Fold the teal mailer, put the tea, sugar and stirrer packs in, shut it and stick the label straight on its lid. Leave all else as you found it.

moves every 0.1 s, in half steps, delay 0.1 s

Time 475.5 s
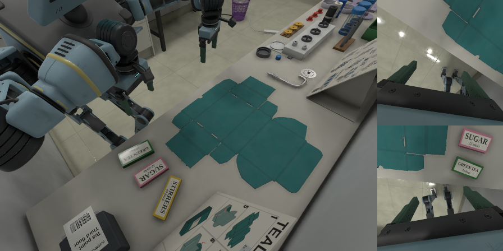C555 R452611354500600500454500411110e408569292 L514621433500600499456500410110e492579506

hold
B501501499
B502504497
B504508495
B506513492
B508517490
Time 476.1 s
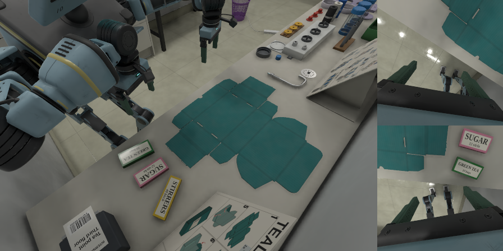C555 R454611355500600500453501412110e409569294 L516621433500600500455500411110e496579506

B510521487
B511524485
B513527483
B514530481
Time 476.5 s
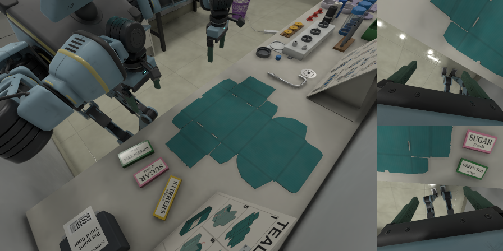C555 R459611358500600500450501414110e413569299 L525621433500600500451500413110e508579507

B516533480
B517535479
B517536478
B518537476
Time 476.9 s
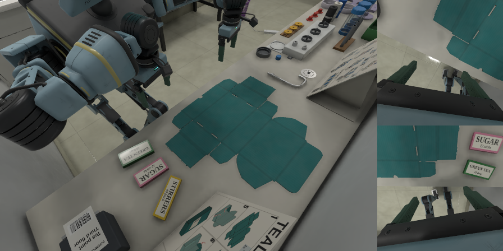C555 R468611362500600500445501417110e418569306 L538621433500600500446500416110e526579508

B518537476
B518538476
B518537477
B518537477
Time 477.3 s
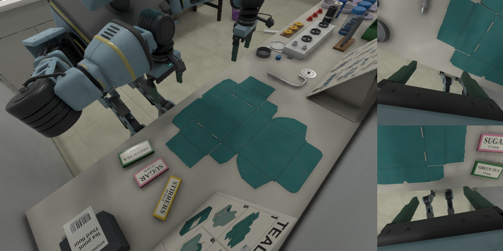C555 R477611366500600500439501421110e424569314 L553621432500600500440500420110e546579507

B518536478
B517534478
B515531480
B514529482
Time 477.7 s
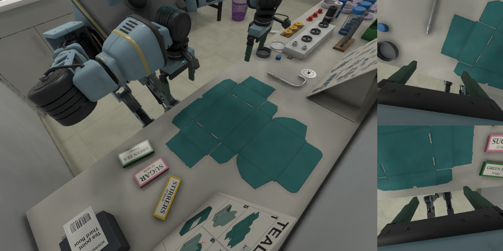C555 R487611369500600500434500425110e430569321 L567621430500600499435500424110e565579505

B512526484
B511523485
B509519488
B508516490
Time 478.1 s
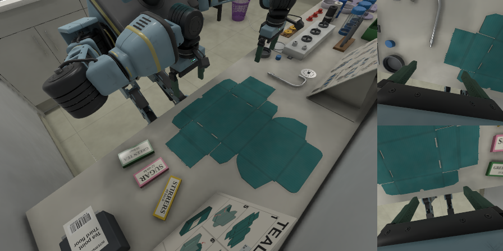C555 R494611370500600500430500429110e434569325 L577621428500600499431500427110e577579503

B505512493
B503507495
hold
hold
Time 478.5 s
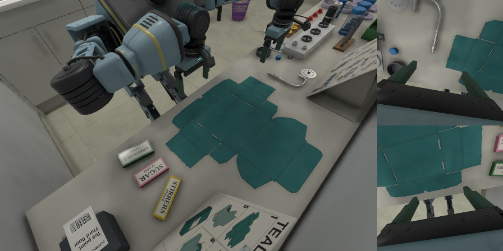C555 R497611371500600500429500430110e435569326 L580621427500600499430499429110e581579502

hold
hold
hold
R501502501500504500500 L533496501495506487500
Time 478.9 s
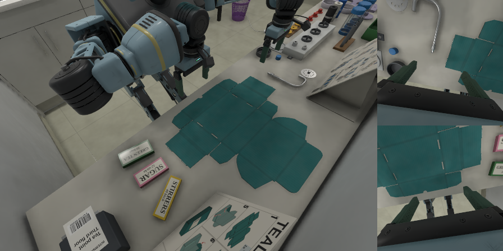C555 R496611371500600500429501430110e435569326 L580621426500600499430500429110e581579502

R501504501500510500500 L565490498491514475500
R503506503500512500500 L580490491489522462500
R503506503500512500500 L584490481489530454500
R502506504500512500500 L591484477489538445500
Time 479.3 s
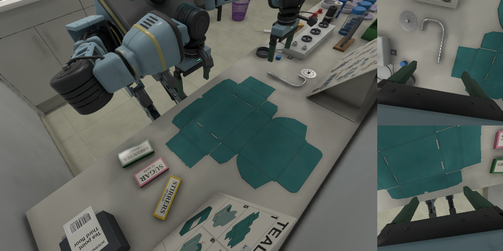C555 R497612371501600500424501435110e436570326 L593620425520598492423511438110e581579505

R503506506500514500500 L597472471490544438500e495496523
R503508506499516499500 L594456465494550434500
R504508504499518499500 L585442460498552429500
R504508504500520500500 L570436456502554428500
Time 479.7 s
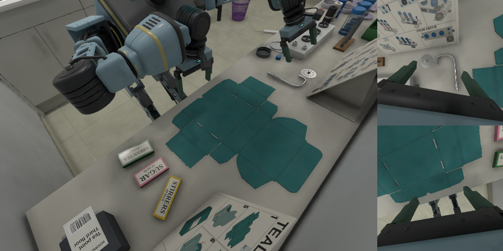C555 R497614372501600500417501444110e437570327 L614612419556579474419545464110e580579509

R506508506500522500500 L553430453507556429500
R506510506500522500500 L533426451511556428500
R506510506499522499500 L517426450514554428500
R506512506499522499500 L500428448515552429500e496496513
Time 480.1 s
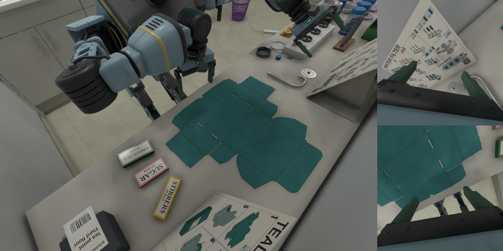C555 R499616373501600499409501458110e438570327 L624597409574546451446584497110e580580512

R504510507500522500500 L486430445517552430500e496490510
R503510506501522499500 L468436444518554429500
R504510504501522499500e503496503 L452444446517554430500
R506512506500522500500e506496503 L436454448517554433500
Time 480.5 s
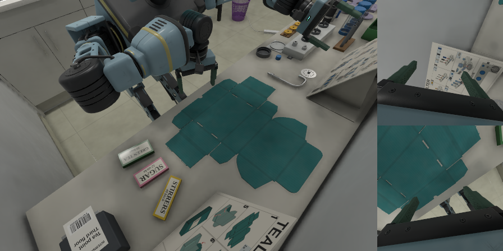C555 R500618375502600499404501474110e439570328 L619582397566516427500598521110e579579514

R504510507499524499495e507496504 L424460452517556433500
R504510507499524499500e506498503 L414468460515556432500
R504510507500522500500e506498503 L409478468514554430500
R506510506500522500500 L405486475511552428500
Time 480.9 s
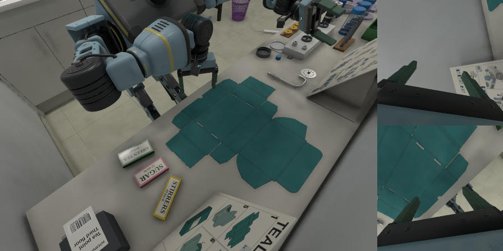C555 R501621376502600498400502491105e441569328 L603575387535500406556580521110e578577516

R506510506500522497500 L405496484508550428500
R506510506500522497500 L408508492509548426500
R503510506500522500500 L414516501508546425500
R503510506500522500500 L419526503507544423500
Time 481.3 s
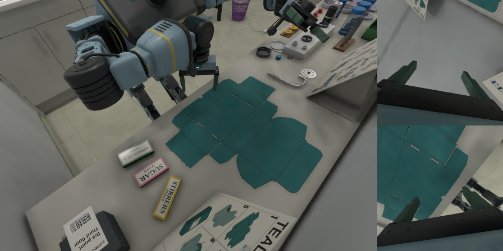C555 R502623377502600498400503508105e443569329 L582574384498498400593536498110e578578516

R506510506499522499500 L428536506505540422500
R506510506499522499500 L434542509504540421500
R504510507501522499500 L441550513505540422500
R504512507501524499500 L449558515505540422500
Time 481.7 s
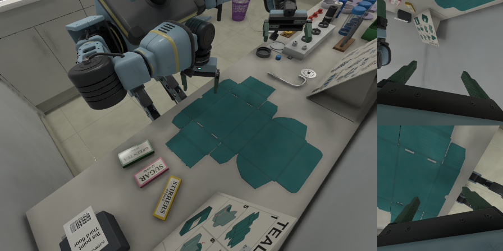C555 R503625378502600497403503524105e444569330 L567583386471512405593479469110e579579515

R506512506500522500500 L458564515507540421500e502488486
R506512506500522500500 L468570516507540421500e501480484
R504512507500522497500 L476572519507542423500
R504514507500522497500 L488576522509544423500
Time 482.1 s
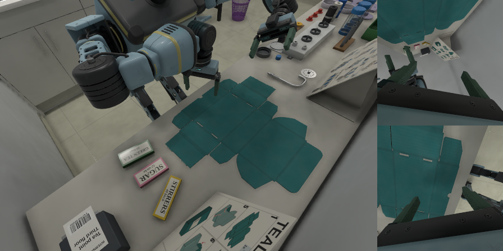C555 R504628380502600497409503541105e446570330 L559597390459538417553436445110e579576512

R506512506500522497496 L495574523511546425500
R506516506500524500500e507496504 L499576524512550429500
R503518506500522500500 L498574523514554430500
R504518507501522499500 L495570514517558436500e504478449
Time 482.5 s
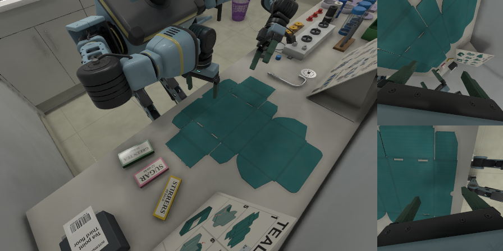C555 R505631381503600497417504556101e448570331 L558614395461566436491428431110e580574505

R504520507501522499500 L487568502517562442500e502472428
R504522504499520499500 L481566485520568447500e499472400
R504524504499516499500 L478562468521568449500
R503522503501514499500 L478554448523566453500
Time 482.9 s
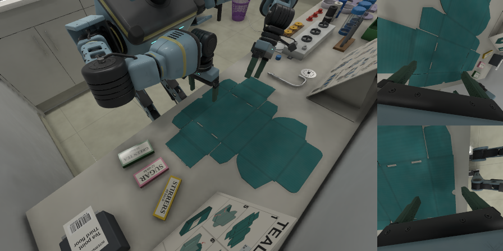C555 R506635382503600496427505568101e450572332 L555628394470588464432454443110e580569486

R501524501501510499500 L477548434523562458500
R501522501500506500500 L478540427522554463500
R501520501 L481534427522546468500e444494367
R500516500 L484524432519534474500
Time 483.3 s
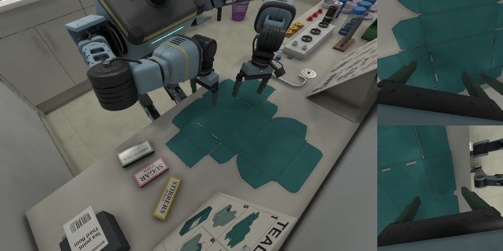C555 R507640383503600496431505572101e451574332 L550638379489599489404486475110e571567455

R500512500 L486518442515524481500
R500508500 L492510468508512488500
L498502490
hold
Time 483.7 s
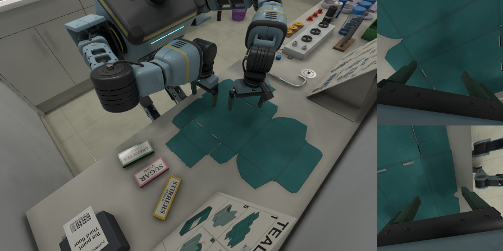C555 R507642383503600496431505572101e451575332 L548641370500600500401500489110e563568443

hold
R499514501 L501522499
R499528504501502499500 L504540498501500499500
R499532504 L503542500501500499500
